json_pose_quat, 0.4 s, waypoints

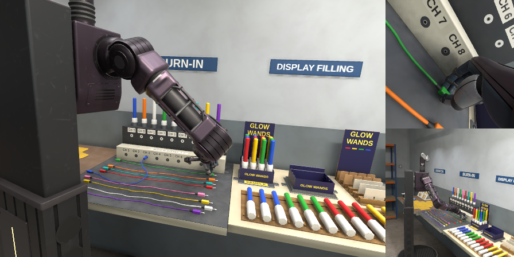R 506 -239 15, 25 -17 -95, 94 29 19, 8, tips 12 29 104, 19 49 105, 5 49 105, -8 34 52, -17 33 47. Base. Camera -379 -569 421, 88 43 -20, 45 -89 5
{"arm": {"position": [0.506, -0.239, 0.015], "rotation": [0.152, 0.596, 0.788, 0.005], "gripper": 0.008, "thumb": [0.012, 0.029, 0.104], "index": [0.019, 0.049, 0.105], "middle": [0.005, 0.049, 0.105], "ring": [-0.008, 0.034, 0.052], "little": [-0.017, 0.033, 0.047]}, "base": [0.000, 0.000, 0.000]}

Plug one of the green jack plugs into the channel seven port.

{"arm": {"position": [0.502, -0.240, 0.034], "rotation": [0.153, 0.566, 0.810, 0.007], "gripper": 0.000, "thumb": [0.014, 0.040, 0.101], "index": [0.018, 0.043, 0.103], "middle": [0.005, 0.043, 0.103], "ring": [-0.008, 0.033, 0.049], "little": [-0.018, 0.034, 0.044]}}
